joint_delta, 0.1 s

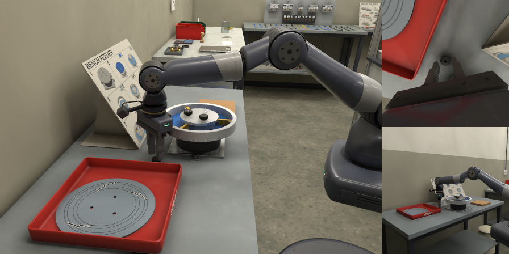R joints -30 68 29 0 83 -33, 626 334 33, 0 0 -100, 89 -45 0, 33. Torso joints 455. Camera 216 1001 479, 37 -83 -42, -91 -42 1

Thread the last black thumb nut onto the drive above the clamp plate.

R501504510500486500500
